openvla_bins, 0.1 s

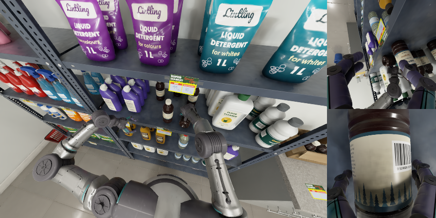R 156 54 732, 17 27 95, 92 31 -25, 77, tips 0 -44 96, 8 44 97, -8 44 97. L -157 89 586, 63 28 73, 3 -94 33, 46, tips 0 29 96, 8 -28 96, -8 -28 96. Camera 631, 0 -63 -78

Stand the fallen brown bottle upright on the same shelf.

128 128 128 128 128 128 211 128 128 128 128 127 128 128 126 128 128 128 128 128 128 128 141 128 128 128 128 128 128 128 128 128
